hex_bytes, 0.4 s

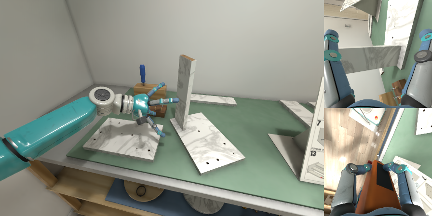R 390 151 65, 1 100 -1, 59 0 80, 36, tips 0 -25 122, 24 0 122, 0 25 122, -26 0 122. L 15 258 371, 92 30 26, 1 64 -77, 126, tips 0 96 107, 95 0 109, 0 -96 108, -95 0 108. Base. Head 22 35. Camera 392, 0 57 82, 100 0 0

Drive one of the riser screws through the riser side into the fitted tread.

800800800800800800D3E8008008008008008008008008008008008007847BE85B8247C5886000800800800800800800800800800800800800800800800800800
